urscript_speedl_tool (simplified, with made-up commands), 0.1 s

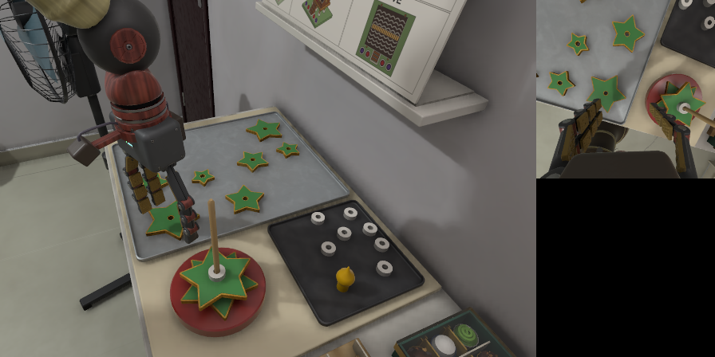R -138 418 385, 5 100 -2, 72 -5 -69, 94. Camera 497, 3 65 76, 100 -4 0

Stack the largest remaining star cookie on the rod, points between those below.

speedl(in_tool([0.061, -0.096, 0.032, 0.04, -0.28, -0.63]), a=5)
rq_move(73)
